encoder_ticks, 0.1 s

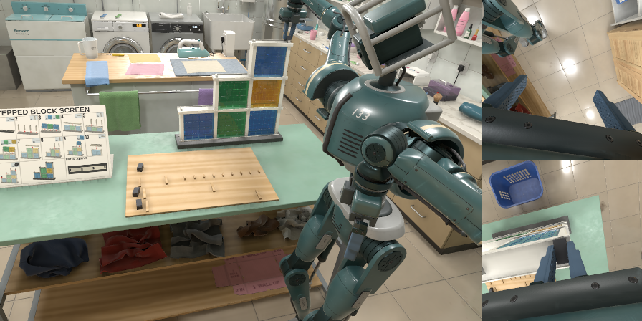R joints 48 131 -51 49 -75 100 18, -2 -775 522, 1 -19 -98, -100 -3 -1, 19. L joints 123 89 -94 144 -65 106 -156, 238 305 371, 0 -1 -100, 57 82 -1, 110. Torso joints 481. Base. Camera 623 739 855, -24 -81 -53, -97 24 7
2593,3543,1465,2610,1194,3184,2256,19,3452,3056,973,3683,1305,3251,275,110,481,0,0,2048

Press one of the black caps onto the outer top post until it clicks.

2586,3536,1466,2599,1196,3189,2248,0,3455,3052,976,3682,1310,3253,278,110,480,0,0,2048
